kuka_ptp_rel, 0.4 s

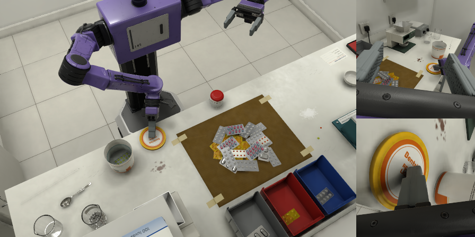R joints 119 28 47 125 19 101 12, 509 -179 21, 69 -40 -61, 52 -30 80, 0. L joints 140 101 73 124 -18 -54 149, 427 249 374, 51 -86 -7, -86 -50 -14, 94. Torso joints 723. Camera 1092 -361 1181, -45 24 -86, 47 88 0

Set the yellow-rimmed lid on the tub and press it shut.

R: PTP_REL {A1 2.23, A2 -0.10, A3 -0.20, A4 5.90, A5 -0.25, A6 3.55, A7 2.19}
R: GRIP(0.3)
